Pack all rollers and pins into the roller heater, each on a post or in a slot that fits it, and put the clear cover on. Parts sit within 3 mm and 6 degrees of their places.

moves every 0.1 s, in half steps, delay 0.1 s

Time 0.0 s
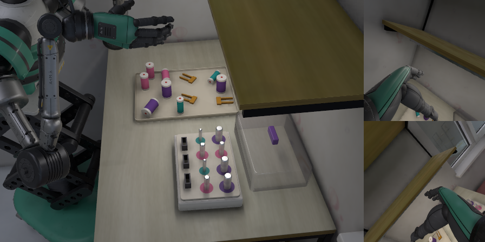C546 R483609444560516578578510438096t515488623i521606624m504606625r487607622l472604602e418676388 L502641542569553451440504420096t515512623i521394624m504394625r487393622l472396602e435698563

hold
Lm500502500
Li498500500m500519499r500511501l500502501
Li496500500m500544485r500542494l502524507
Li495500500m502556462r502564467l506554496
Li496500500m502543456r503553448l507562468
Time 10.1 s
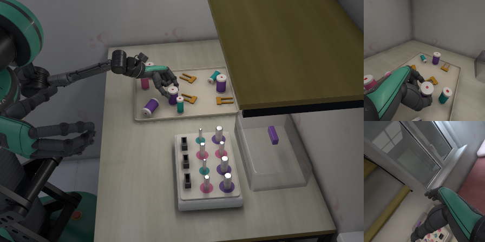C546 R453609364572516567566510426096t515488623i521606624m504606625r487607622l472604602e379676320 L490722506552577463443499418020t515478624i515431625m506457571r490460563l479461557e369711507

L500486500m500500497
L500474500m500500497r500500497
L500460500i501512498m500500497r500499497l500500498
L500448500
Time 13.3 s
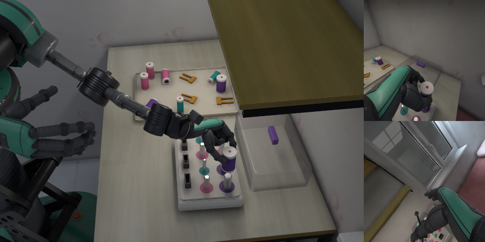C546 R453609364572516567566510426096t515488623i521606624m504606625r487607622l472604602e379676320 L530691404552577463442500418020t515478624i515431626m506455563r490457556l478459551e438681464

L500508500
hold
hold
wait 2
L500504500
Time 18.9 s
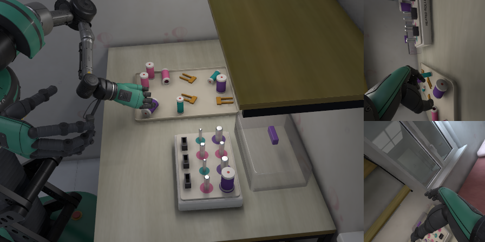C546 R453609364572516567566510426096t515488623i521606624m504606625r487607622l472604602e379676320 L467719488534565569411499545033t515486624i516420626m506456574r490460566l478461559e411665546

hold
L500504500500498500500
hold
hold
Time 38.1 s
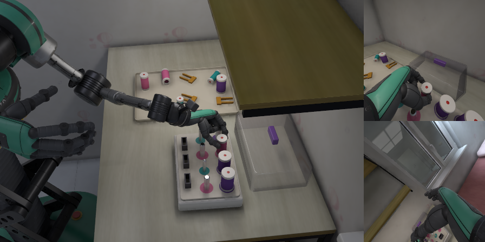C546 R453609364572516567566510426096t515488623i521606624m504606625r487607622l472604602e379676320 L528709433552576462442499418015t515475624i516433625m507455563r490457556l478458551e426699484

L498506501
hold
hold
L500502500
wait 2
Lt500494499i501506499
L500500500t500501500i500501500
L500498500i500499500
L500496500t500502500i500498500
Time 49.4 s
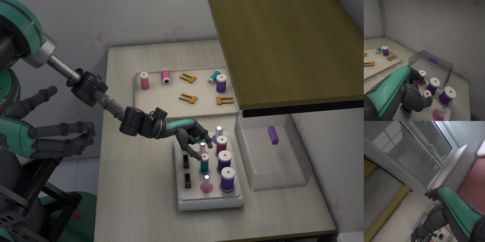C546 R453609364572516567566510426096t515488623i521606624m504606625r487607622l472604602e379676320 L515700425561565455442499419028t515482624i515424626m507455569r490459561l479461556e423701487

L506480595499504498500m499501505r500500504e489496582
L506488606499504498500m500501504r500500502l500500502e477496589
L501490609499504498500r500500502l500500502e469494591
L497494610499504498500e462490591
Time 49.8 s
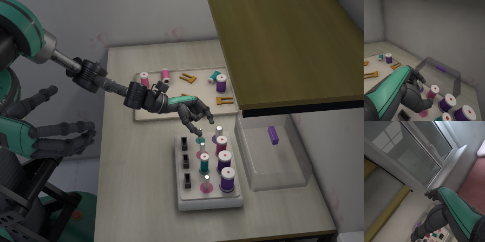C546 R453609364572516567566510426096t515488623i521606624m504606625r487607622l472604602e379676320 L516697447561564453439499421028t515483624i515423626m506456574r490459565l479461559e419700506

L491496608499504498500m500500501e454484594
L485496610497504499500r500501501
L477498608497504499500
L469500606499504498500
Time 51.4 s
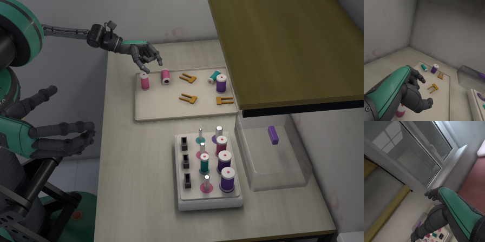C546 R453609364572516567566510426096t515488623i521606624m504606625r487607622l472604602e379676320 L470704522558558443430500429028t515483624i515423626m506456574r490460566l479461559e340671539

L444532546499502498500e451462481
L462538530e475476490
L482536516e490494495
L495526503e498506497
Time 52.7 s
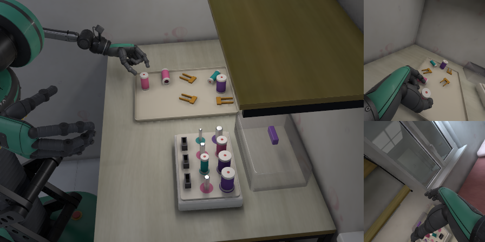C546 R453609364572516567566510426096t515488623i521606624m504606625r487607622l472604602e379676320 L461713529557558442429500430028t515483624i515423626m506456574r490460566l479461559e334668535

L509530492e507542481
L506536494e507534484
L502532496
L500522500
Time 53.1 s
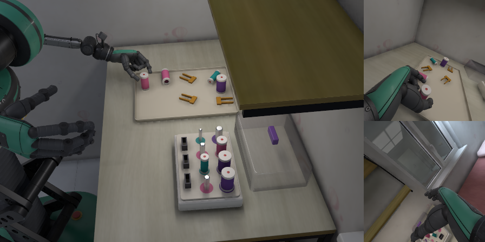C546 R453609364572516567566510426096t515488623i521606624m504606625r487607622l472604602e379676320 L463720527557558442429500430028t515483624i515423626m506456574r490460566l479461559e335675533

L500510500
hold
hold
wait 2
Lt500495500i500506500
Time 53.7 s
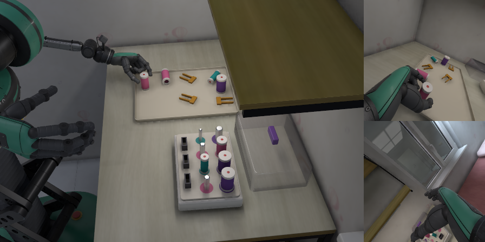C546 R453609364572516567566510426096t515488623i521606624m504606625r487607622l472604602e379676320 L463721527557558442429500430028t515483624i515423626m506456574r490460566l479461559e336675533

hold
Li500506500
Lt500496500i500506500
Lt500497500i500506500
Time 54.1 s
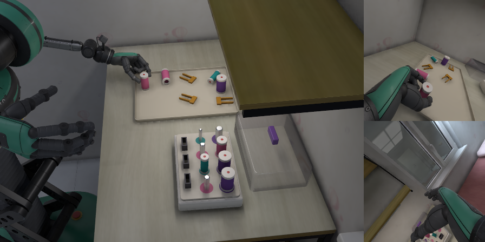C546 R453609364572516567566510426096t515488623i521606624m504606625r487607622l472604602e379676320 L463721527557558442429500430020t515478624i515430626m506456574r490460566l479461559e336675533

Lt500497500i500506499
Lt500496500i500507499
Lt500497500i500505499
Lt500492498i501508498m500500498r500500498l500500499
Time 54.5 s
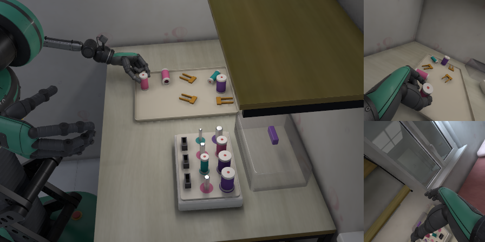C546 R453609364572516567566510426096t515488623i521606624m504606625r487607622l472604602e379676320 L463721527557558442429500430017t515477625i515434626m506456574r490460566l479461559e336675533

Lt501488497i502511497m500500497r500500497l501500497
L500496500m500500497
L500488500t501488497i502512497m500500497r500500497
L504476495m500500497r500500497l501500498
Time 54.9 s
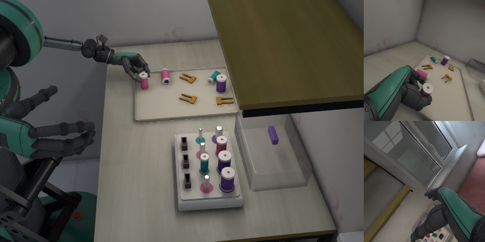C546 R453609364572516567566510426096t515488623i521606624m504606625r487607622l472604602e379676320 L463720527557558442429500430016t515476624i516435625m507456571r490460563l479461556e335675533

L515464486i501512497m500500497l500500498
L531458470m500500497r500500497l500500498
L548460452502498499500m500500497l500500498
L560464437500496500500m500500497r500499497l500499498
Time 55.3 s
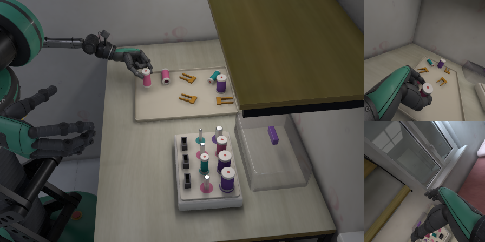C546 R453609364572516567566510426096t515488623i521606624m504606625r487607622l472604602e379676320 L469713521558558442429500429016t515476624i515435626m507456567r490460560l479461554e339684528

L568466431500494500500
L567466426m500500497l500499498e578572471
L565466425500496500500r499499498e584560477
L563466422500496500500e588552475
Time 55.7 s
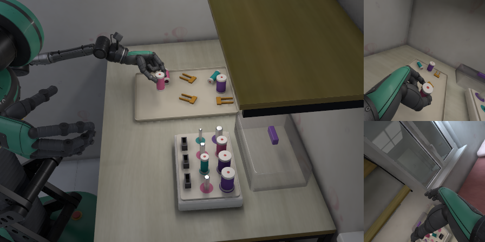C546 R453609364573516567566510426096t515488623i521606624m504606625r487607622l472604602e379676320 L485705504560558445432500426016t515476624i515434626m507456564r490459557l479459552e355701521

L561468420500496500500m500499499r500499499l500499499e591546468
L558468418500496500500e590538464
L554470416500494500500r500498499e590532459
L550470413500494500500
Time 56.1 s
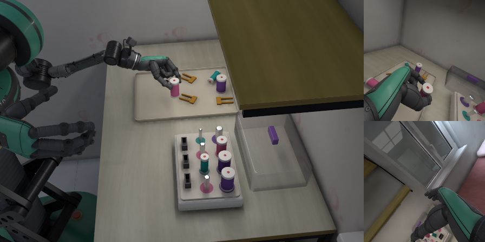C546 R453609364573516567566510426096t515488623i521606624m504606625r487607622l472604602e379676320 L497699486562558447435499424016t515476624i515434626m507455563r490458556l478458551e375709513

L546472414500496500500
L541474409500496500500
L536478405500496500500
L532478403500496500500e566500443
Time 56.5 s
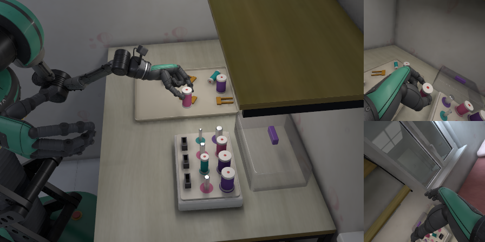C546 R453609364573516567566510426096t515488623i521606624m504606625r487607622l472604602e379676320 L505694469563558449438499422016t515476624i515434626m507455563r490457556l478458551e392713500

L529480402499496498500e570490464
L526484400499496498500e565486465
L521490400498496501500e566482467
L517492405500496500500e562478471
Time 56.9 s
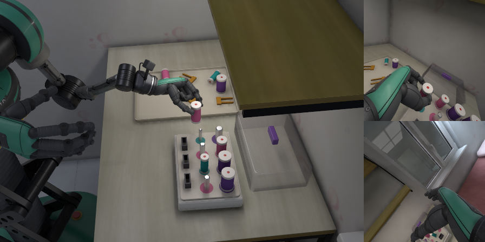C546 R453609364573516567566510426096t515488623i521606624m504606625r487607622l472604602e379676320 L512690444565558451441498419016t515476624i515434626m507455563r490457556l478458551e406710492

L514500416500496500500e552480478
L509506438e534484479
L504510465e518490491
L502508485500500500500e510494501
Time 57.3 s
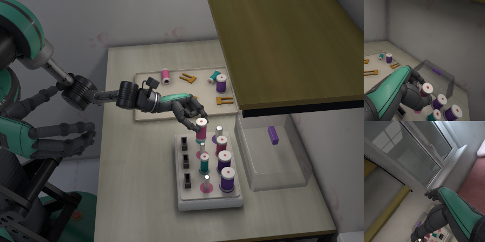C546 R453609364572516567566510426096t515488623i521606624m504606625r487607622l472604602e379676320 L514692433566558452442499418016t515476624i515434626m507455563r490457556l478458551e414707488

hold
hold
hold
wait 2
L501504502
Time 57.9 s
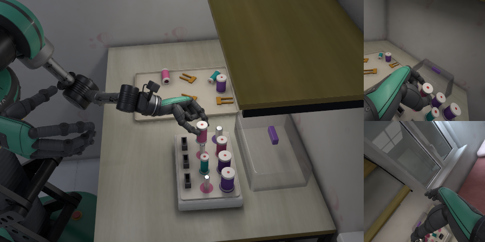C546 R453609364572516567566510426096t515488623i521606624m504606625r487607622l472604602e379676320 L514692433566558452442499418016t515476624i515434626m507455563r490457556l478458551e415706488

L501510502
L501516502501500502500
L501518502
L501520502
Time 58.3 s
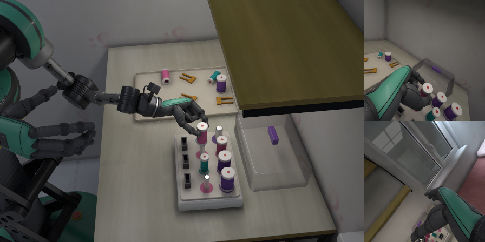C546 R453609364572516567566510426096t515488623i521606624m504606625r487607622l472604602e379676320 L514695433566558452442499418016t515476624i515434626m507455563r490457556l478458551e414707488

L501520502
L500524500
L499530498
L497536499t500489498
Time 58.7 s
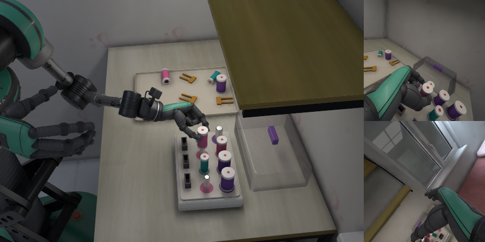C546 R453609364572516567566510426096t515488623i521606624m504606625r487607622l472604602e379676320 L514700433566558452442499418016t515476624i515434626m507455563r490457556l478458551e412708489

L498540501
L498534501e492504510
L500528500e495502508
L500520500e496502505
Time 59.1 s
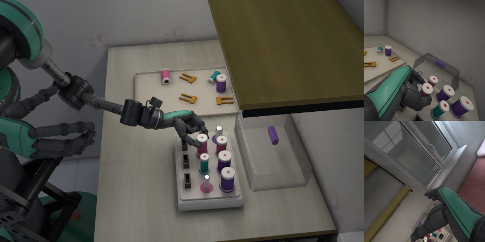C546 R453609364572516567566510426096t515488623i521606624m504606625r487607622l472604602e379676320 L514708433566558453442499418016t514476624i515435626m507455563r490457556l478458551e409709491

L498512501
hold
hold
L500502500
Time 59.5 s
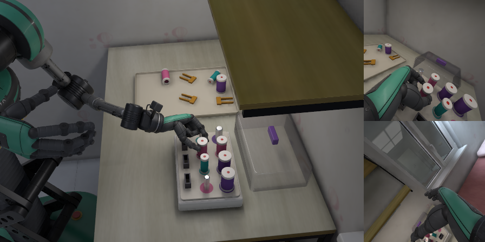C546 R453609364572516567566510426096t515488623i521606624m504606625r487607622l472604602e379676320 L514710433566558453442499418017t515477624i515434626m507455563r490457556l478458551e409709491

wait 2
L500500500t500494499i501506499
Lt500501500i500501500
L500498500i500499500
L500494500t500502500i500499500
L500486500t500502500i500498500
L500476500t500503500i500497500
L500462507t500508500i500490499m500501504r500502504l500501503
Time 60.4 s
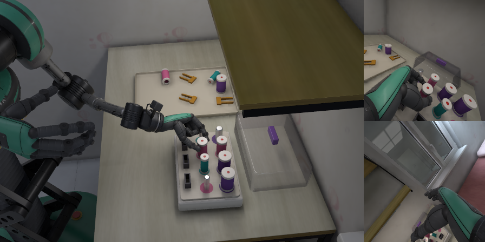C546 R453609364572516567566510426096t515488623i521606624m504606625r487607622l472604602e379676320 L514708433566558453442499418020t515479624i515432626m507455563r490457556l478458551e410709490

L502452518t500509500i500488499m500501506
L508456540t500506500i500491500r500502507l501502506
L514466564t500502500m500500506r500501505e508490540
L517478586m499500506r500501504l500500503e501490556
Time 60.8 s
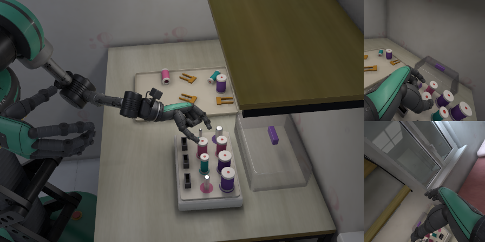C546 R453609364572516567566510426096t515488623i521606624m504606625r487607622l472604602e379676320 L516698441566558453442499418033t515487624i515420626m507456569r490460562l479461556e412707495

L521484600r500500502l500500502e493490561
L521492604r500500502l500500502e488488561
L521492604m500500501r500500502l501501502e488486561
L520498602r500500502e486484558
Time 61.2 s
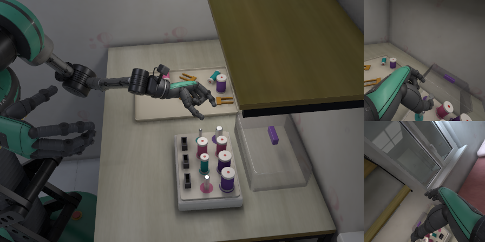C546 R453609364572516567566510426096t515488623i521606624m504606625r487607622l472604602e379676320 L520696463566558452442499419033t515486624i515420626m506456574r490460565l479461559e409705508

L522502601e484482554
L523504603e483480553
L521508604502498499500e484480550
L519512603e483480545
